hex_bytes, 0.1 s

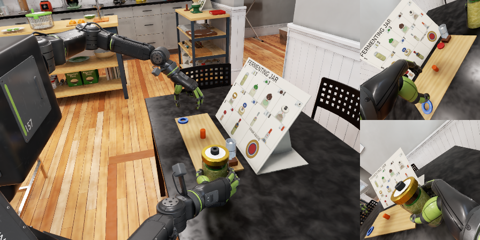R 68 519 589, 8 27 96, 100 0 -8, 69, tips 15 5 125, 21 89 126, 4 90 125, -12 90 122, -28 87 109. L 0 481 959, 0 100 -1, -96 0 28, 64, tips 15 -8 124, 23 -86 126, 6 -86 125, -10 -40 66, -22 -39 60. Base. Camera 610, -3 50 87, 100 7 0

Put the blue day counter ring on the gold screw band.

8008008008008008006E680080080080080080080080080080080080080080080074C84C86980F7F2746562800800800800800800800800800800800800800800800800800800
